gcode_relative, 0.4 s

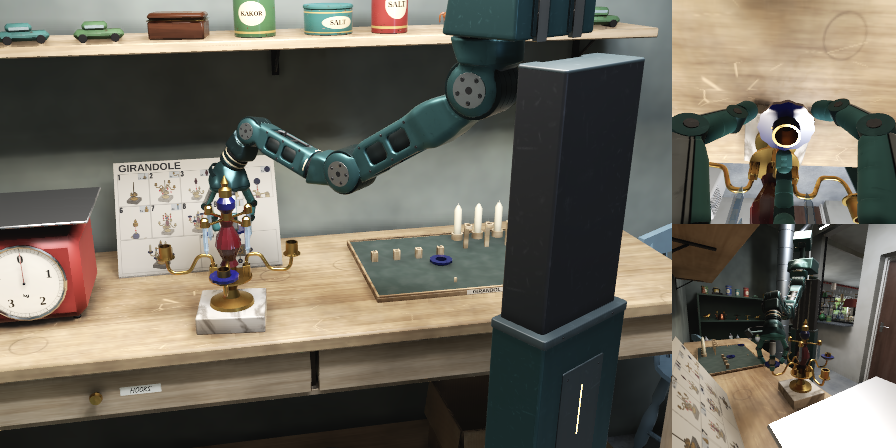R 659 189 171, -1 1 -100, -82 -57 0, 62, tips 0 -39 153, 34 20 153, -34 20 152. Base. Camera -774 999 761, 74 -58 -34, -62 -78 -1

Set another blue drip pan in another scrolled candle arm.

G91 G1 X0.1 Y0.1 Z8.5 A0.0 B0.0 C0.0 S69.6
